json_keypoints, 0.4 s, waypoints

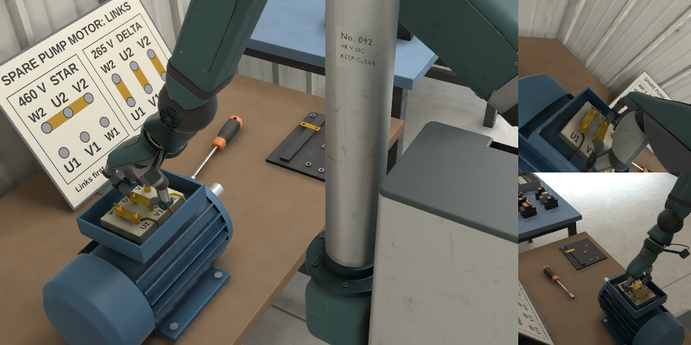R 45 579 206, 2 0 -100, -2 100 0, 26, tips 17 18 107, 16 75 108, 6 45 64. Base. Camera -455 -14 868, 62 45 -64, 55 -84 -6
{"arm": {"points": [42.9, 578.7, 325.8, 45.5, 555.6, 205.8, 44.4, 602.0, 205.8], "thumb": [16.7, 18.5, 106.7], "index": [16.2, 75.0, 107.7], "middle": [6.2, 44.6, 64.2]}, "base": [0.0, 0.0, 0.000]}

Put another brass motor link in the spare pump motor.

{"arm": {"points": [42.4, 578.4, 321.2, 44.8, 563.1, 201.2, 44.0, 594.1, 201.2], "thumb": [17.0, 22.5, 105.8], "index": [17.2, 71.0, 106.7], "middle": [6.3, 44.7, 64.1]}, "base": [0.1, 0.0, 0.000]}
